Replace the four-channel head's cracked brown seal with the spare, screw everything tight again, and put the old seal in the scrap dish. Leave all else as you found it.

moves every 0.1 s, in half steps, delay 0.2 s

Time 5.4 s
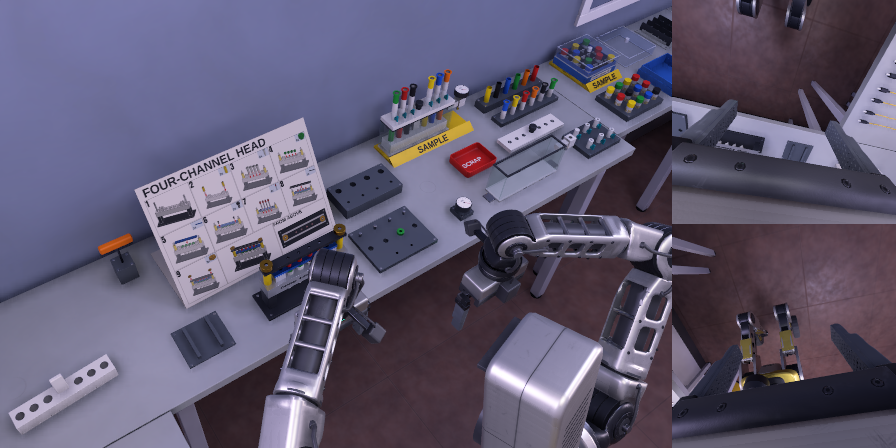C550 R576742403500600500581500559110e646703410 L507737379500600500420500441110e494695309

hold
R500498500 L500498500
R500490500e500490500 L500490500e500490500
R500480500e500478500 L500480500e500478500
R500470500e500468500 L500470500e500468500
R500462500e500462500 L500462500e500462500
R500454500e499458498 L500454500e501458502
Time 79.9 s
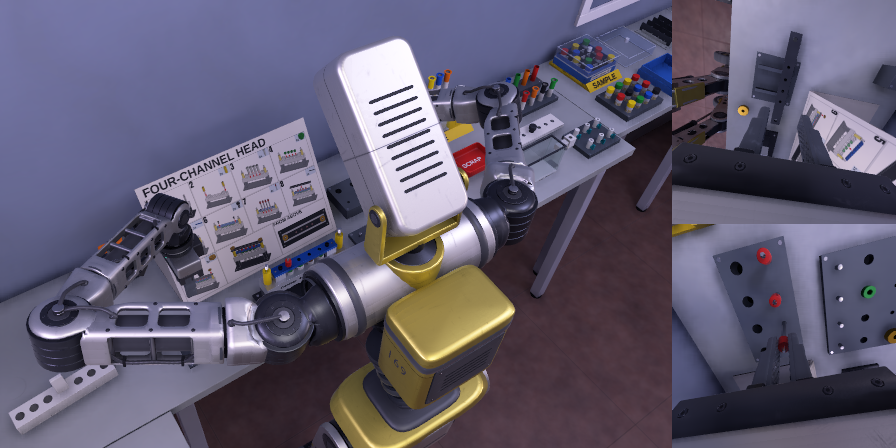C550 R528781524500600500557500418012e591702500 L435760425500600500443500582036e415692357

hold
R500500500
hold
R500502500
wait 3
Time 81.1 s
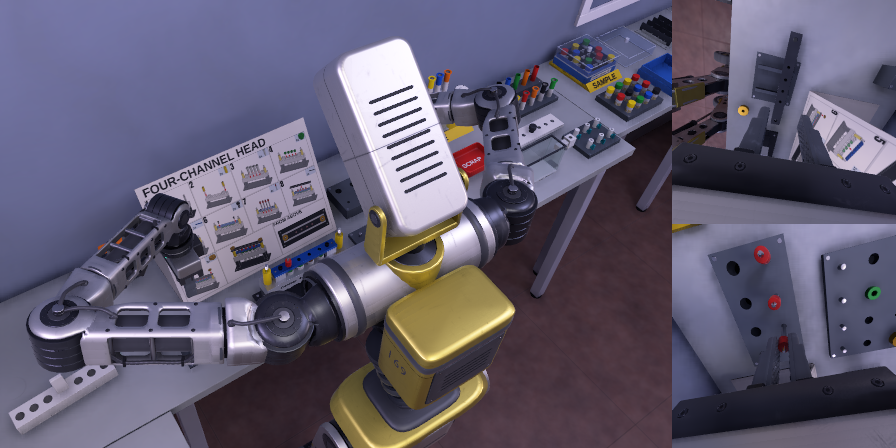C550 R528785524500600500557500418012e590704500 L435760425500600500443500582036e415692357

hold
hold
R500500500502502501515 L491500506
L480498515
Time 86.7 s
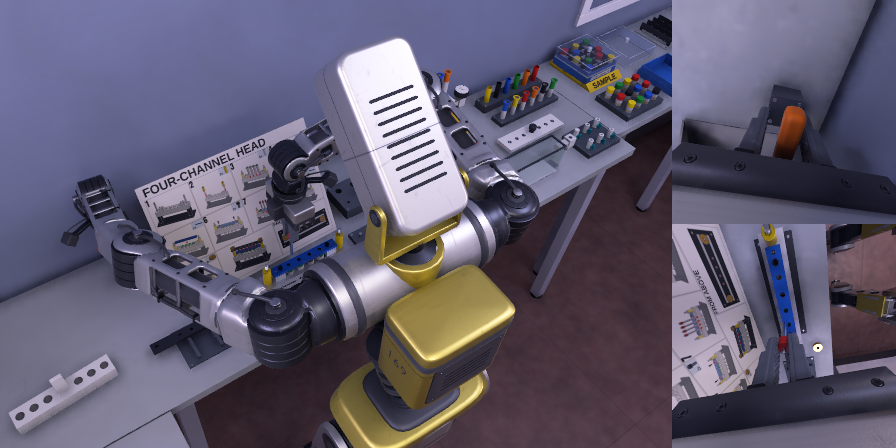C550 R487755456499600500558501419012e547689491 L387788462500600500443500582036e426712405

R547522592500490500500
R546522593500490500500
R544522595500490500500
R544522595500490500500
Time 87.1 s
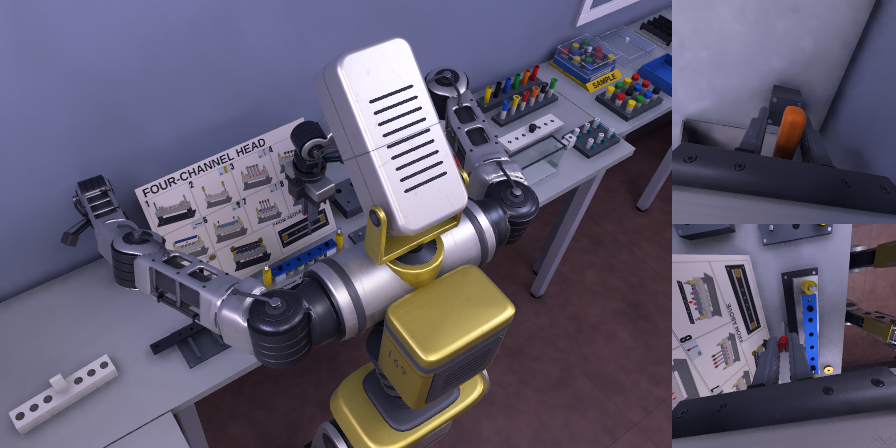C550 R497759475500600500564500423012e562692497 L387788462500600500443500582036e426712405

R546522596502490501500
R547520595502488501500e550504505
R547520595501488498500
R542520591501490498500
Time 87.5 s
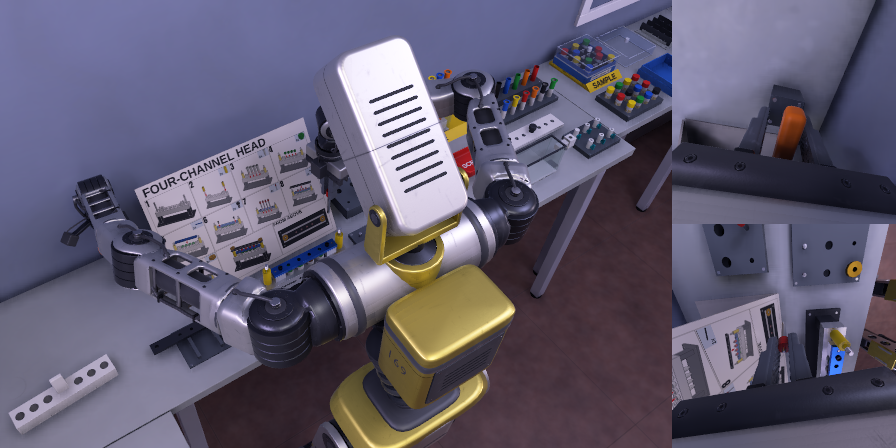C550 R509765499500600500571500430012e579695500 L387788462500600500443500582036e426712404

R541526583500492500500
R529540561500492500500
R517552536
R506548516
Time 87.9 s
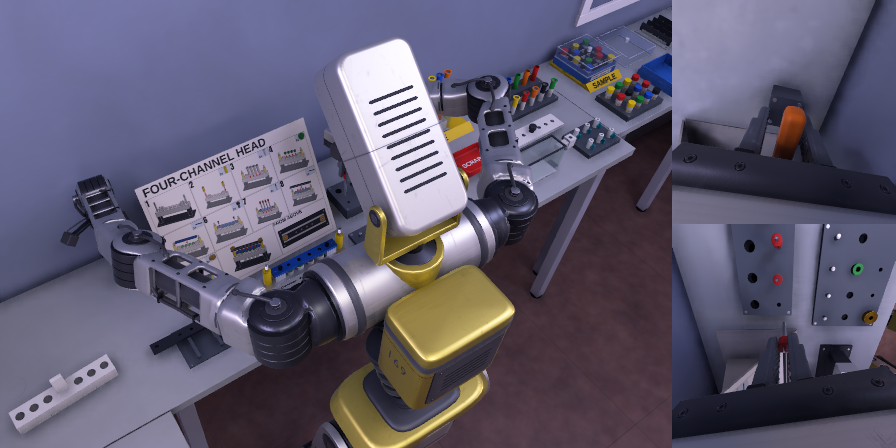C550 R517770515500600499575500434012e585697500 L387788462500600500443500582036e426712404

R501532506502500501500
R500516500
hold
hold
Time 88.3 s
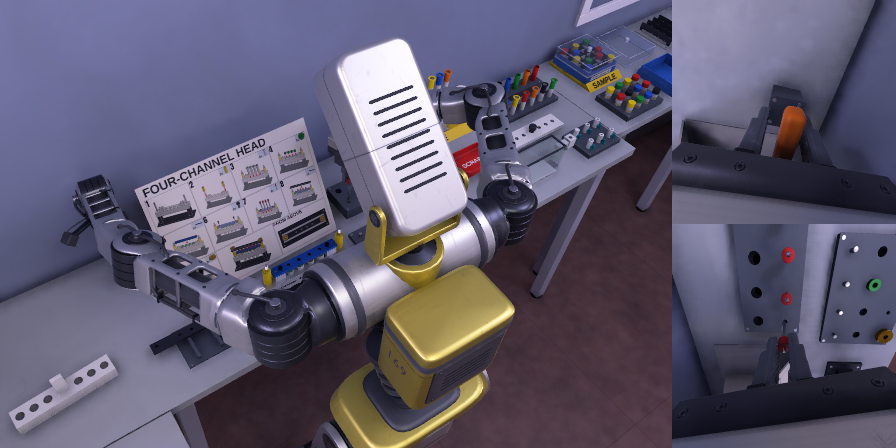C550 R518779518500600500576500435012e585702500 L387788462500600500443500582036e426712404

hold
R501504498 L500500500500500500464
R501510498
R501514498
R498512499
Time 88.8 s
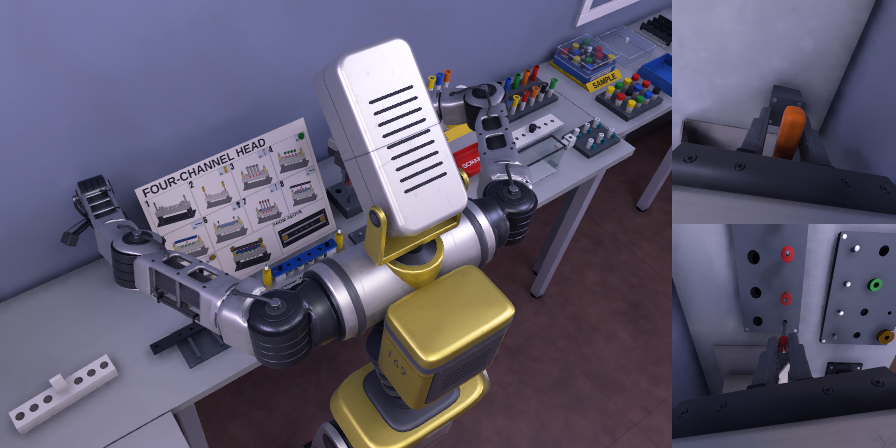C550 R519780518500600500576500435012e585703500 L387788462500600500443500582015e426712404

hold
L500498500
R500500500 L500492500
L500480500
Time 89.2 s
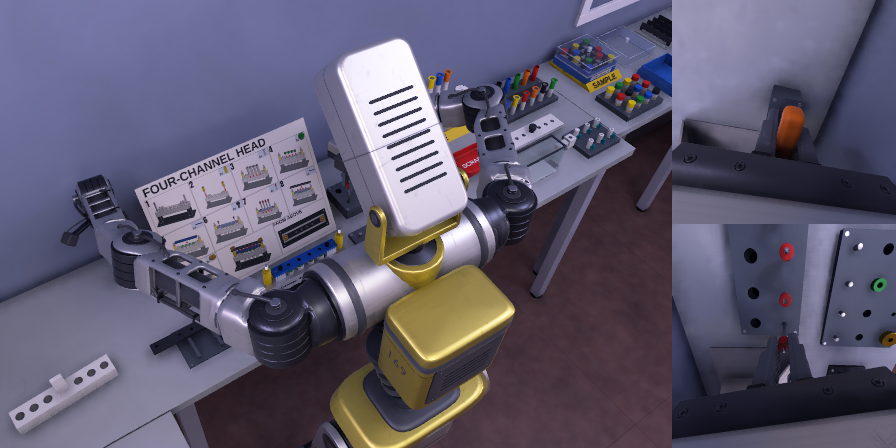C550 R518782518500600500576500435012e584704500 L387788462500600500443500582015e426712404

L500464500
L500452500
L500444500e490460491
L502440501e491458492
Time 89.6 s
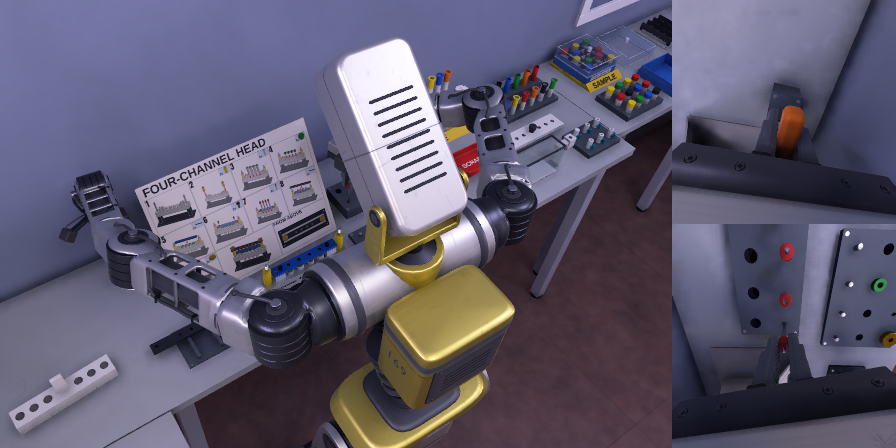C550 R518782518500600500576500435012e584704500 L387782462500600500443500582015e424707402

L500432500e492462487
L501426498
L501428498
L498438499
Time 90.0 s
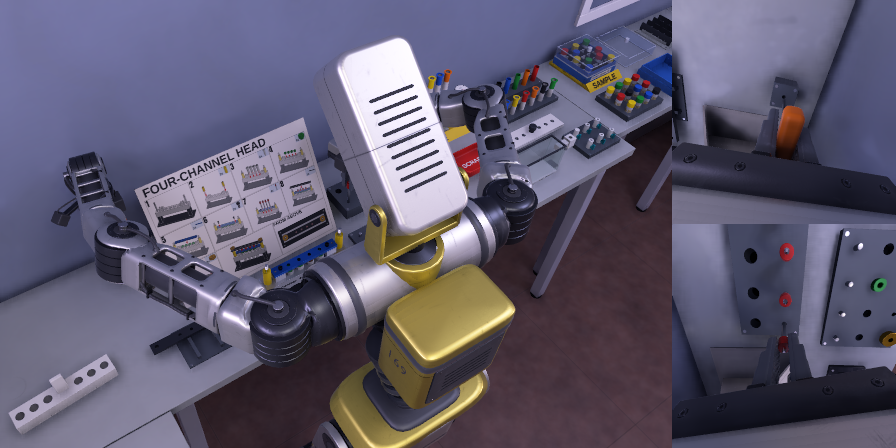C550 R518782518500600500576500435012e584703500 L387770462500600500443500582015e422700400

L500458500
L500474500
hold
L500496500
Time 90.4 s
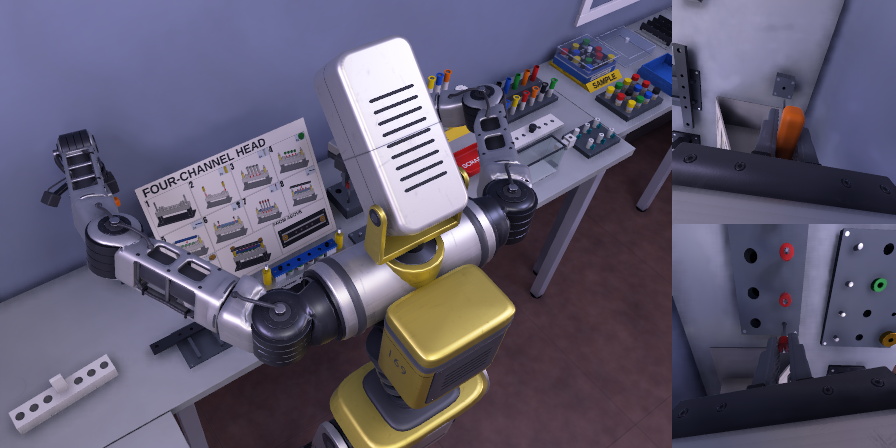C550 R518782518500600500576500435012e584703500 L387756461500600500443500582015e421694398

hold
hold
R500510500
R500522500
R500528500
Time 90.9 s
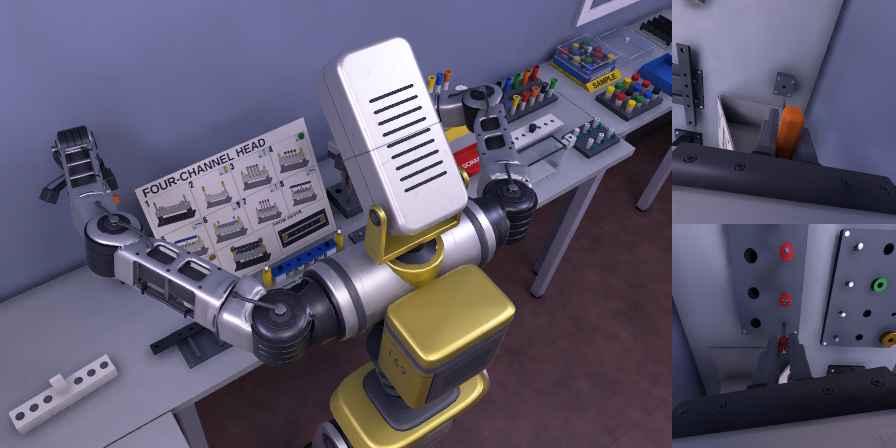C550 R518782518500600500576500435012e584703500 L387755461500600500443500582015e422694398

R500524500
R500514500
hold
hold
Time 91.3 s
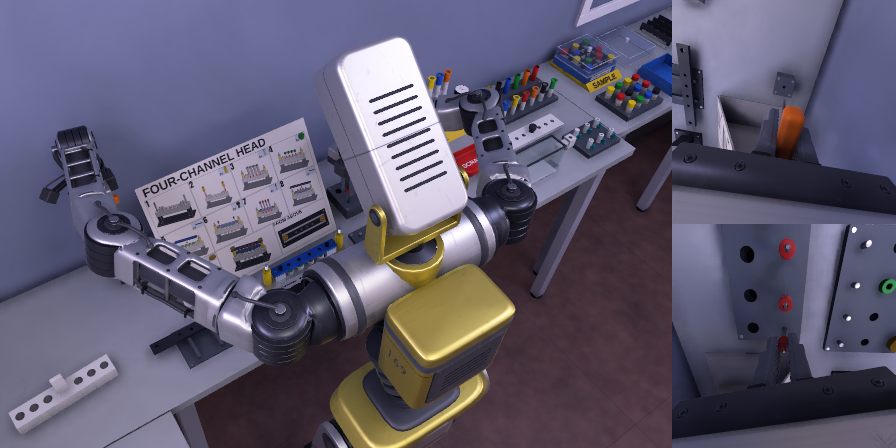C550 R519787518500600500576500435012e583706500 L387755462500600500443500582015e422694398

hold
R500500500500500500515 L502488501
L504476498
L514470486
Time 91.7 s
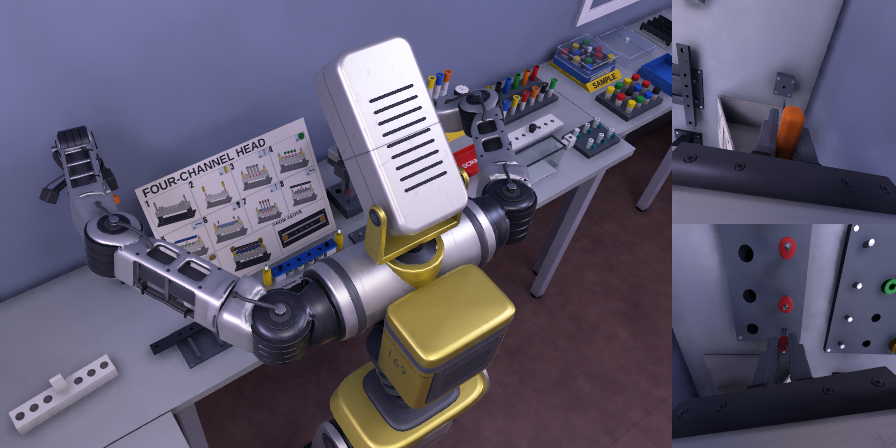C550 R519788518500600500576500435012e583706500 L387755461500600500443500582015e422694398

L527470470
L546480449e477474424
R501498498 L562490433e478476408
R500486500 L570494424
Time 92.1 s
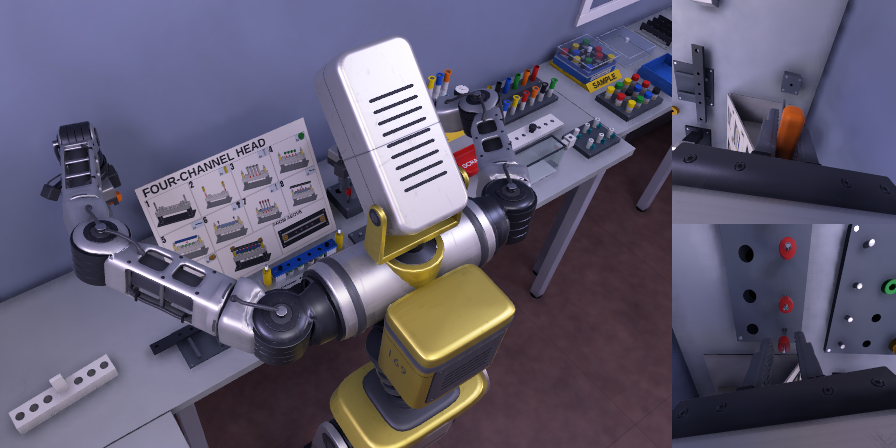C550 R519788518500600500576500435027e583706500 L392749457499600500443499582015e419690392

R500472500 L574494422
R501450498 L579494425498506499500
R506430499 L584494433498516499500
R525428495500506500500 L591496451498532499500
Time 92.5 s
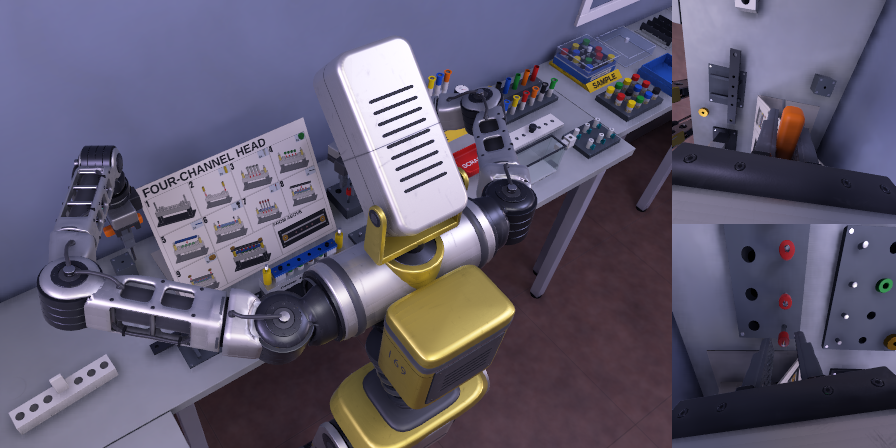C550 R519783518500600500576500435027e584705500 L407748440499600501444499583015e415687371

R547436488500512500500 L598498469498548499500e502494475
R573456481500520500500 L601498493498566499500
R592472478498524499500 L599500514499580497500
R592482478498524499500e590484474 L595502528499588497500
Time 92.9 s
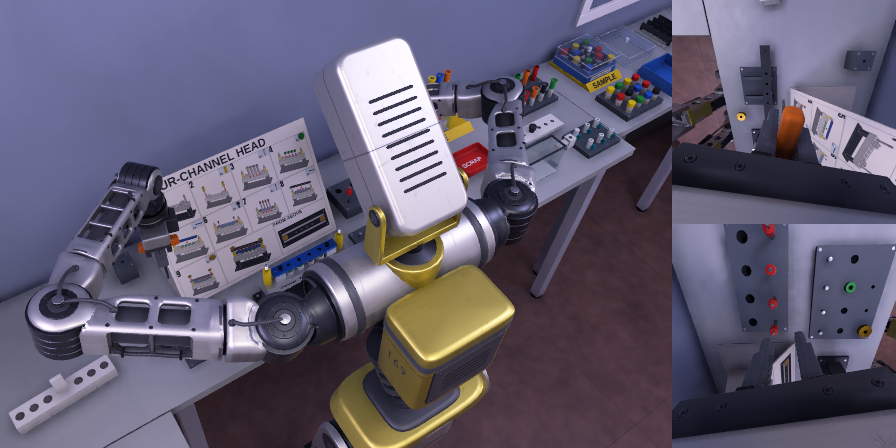C550 R526768516500600501572501430027e592698499 L427747430499600500469499595015e415688359

R578488480500520500500 L592500535500592500500e504484570
R555492486498514499500 L590500539500592500500e509480580
R534496492498508499500 L590502539501592498500e513486581
R515500496498504499500 L590504539499592497500e516492581
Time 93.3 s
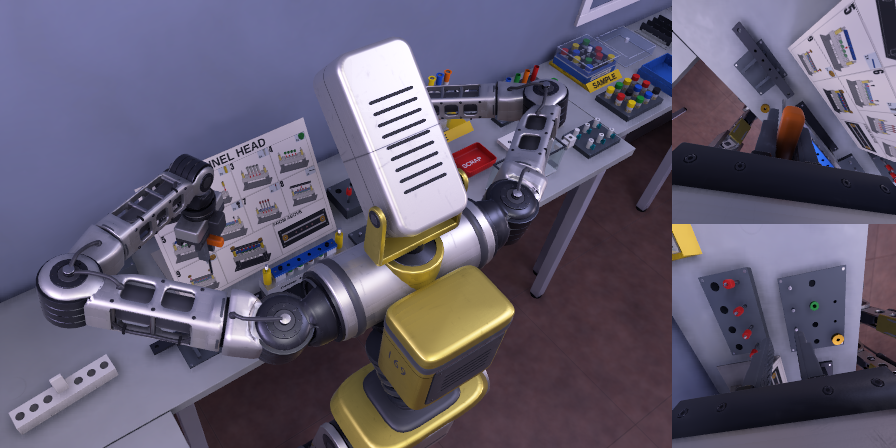C550 R544764511500600501559501419027e611695494 L448747436499600500536500593015e415685370

L588500538500590500500e524494586
R500500500 L585500535500586500500e527494581
L577502533501580498500
L558510525501562498500
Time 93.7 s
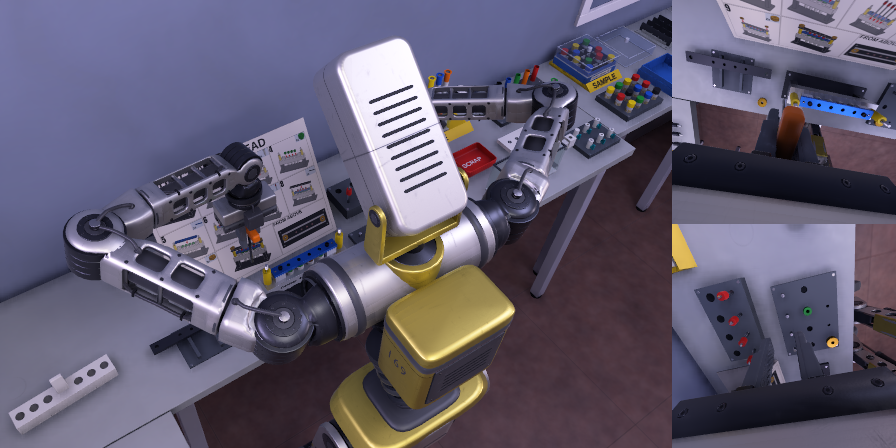C550 R547764510500600500557500418027e616694492 L468747444499600500588501548015e420683389

L539518517500540500500
L519528508500520500500
L506534502
L500530500
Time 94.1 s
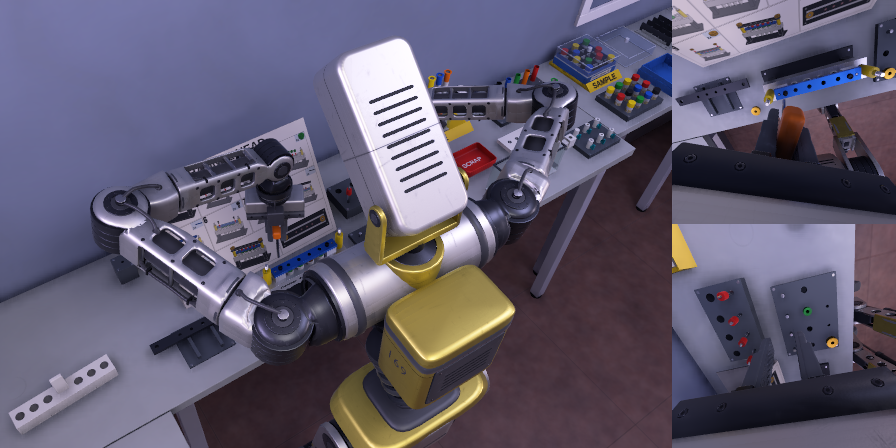C550 R547764510500600500557500418027e615694492 L480750449500600499600500509015e425684402

L498524499
hold
L500504500
hold
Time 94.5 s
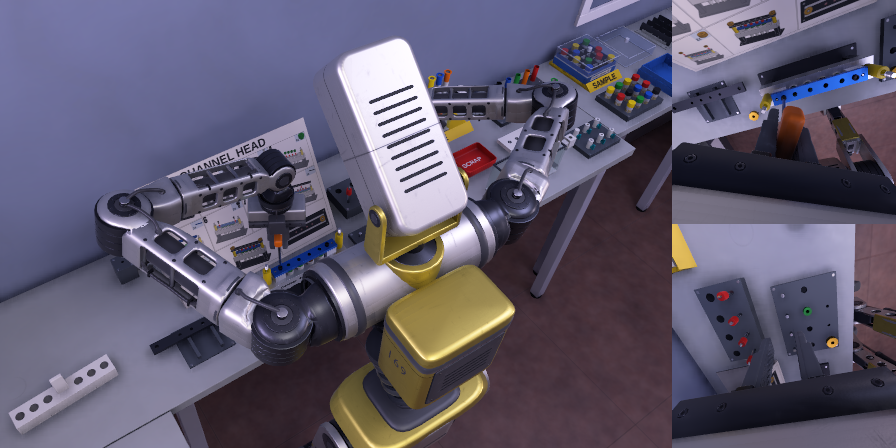C550 R547764510500600500557500418027e615694492 L480756449500600500600500508015e425688404

L500500500
hold
L498506499
L498512499
L500514500
L500512500
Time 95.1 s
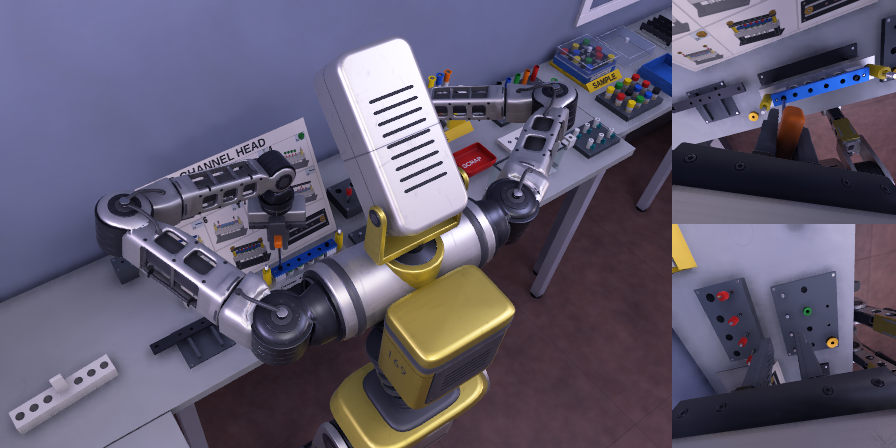C550 R547764510500600500557500418027e615694492 L480757449500600500600500508015e425688404

hold
hold
L497502501500454500500e499490497
L498502499500408500500
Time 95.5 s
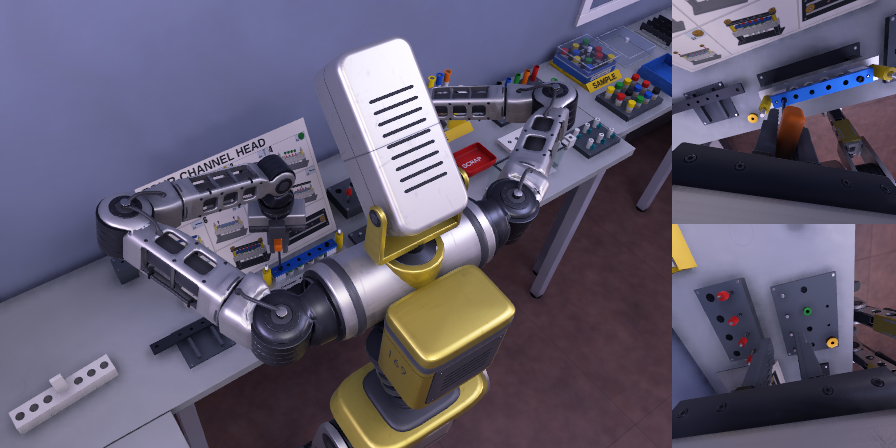C550 R547764510500600500557500418027e615694492 L480759449500600500600500508015e425689404

L498502499502390501500
L498502499500390500500
L498502499500390500500e502494501
L498502499500388500500
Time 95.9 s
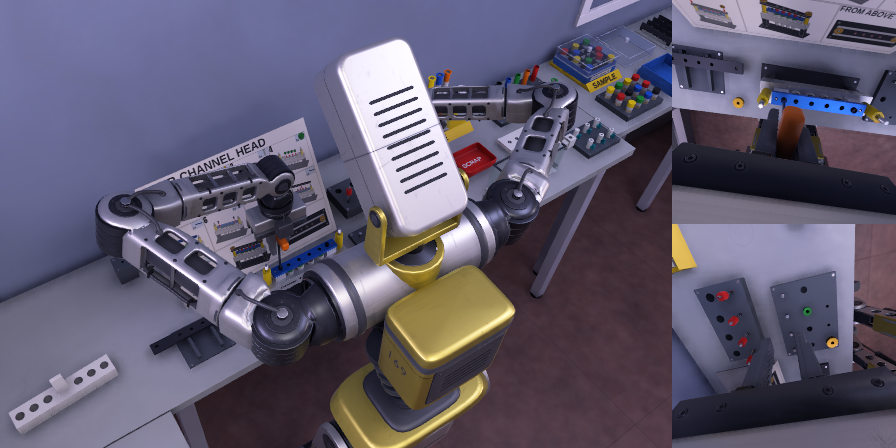C550 R547764510500600500557500418027e615695492 L480759448500600500574500567015e425688404

L499502497500388500500
L499502497500390500500e503498502
L501502498500392500500
L501502498500390500500e503492502
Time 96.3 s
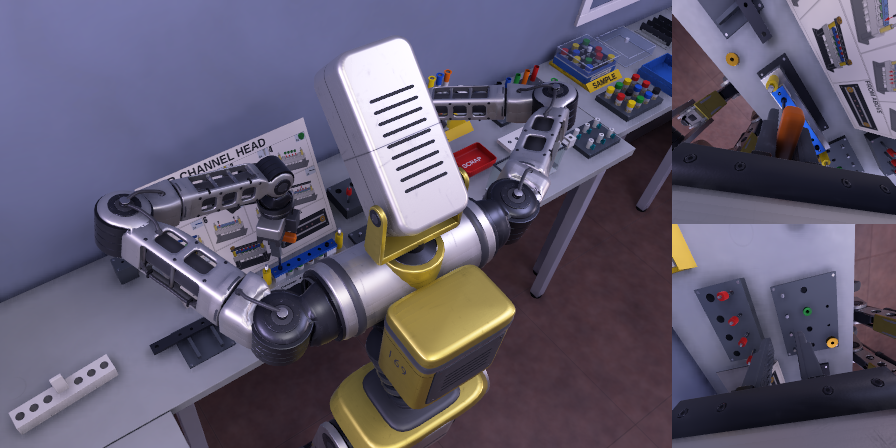C550 R547764510500600500557500418027e615694492 L480759448500600500510500599015e425688403

L501502498500390500500
L501502498500390500500
L503502499500390500500e502494501
L503502499500390500500
